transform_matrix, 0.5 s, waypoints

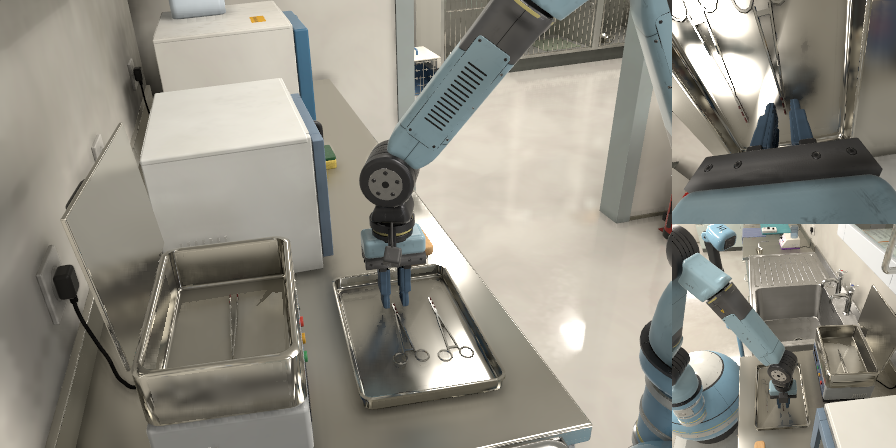R 343 448 31, 0 0 -100, 9 100 0, 20. Camera -457 665 623, 87 -14 -48, -20 -98 -7
matrix: -0.996 0.092 -0.004 0.343 0.092 0.996 0.000 0.448 0.004 -0.001 -1.000 0.031; gripper: 0.020

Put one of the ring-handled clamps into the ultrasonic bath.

matrix: -0.996 0.092 -0.004 0.343 0.092 0.996 0.000 0.448 0.004 0.000 -1.000 0.013
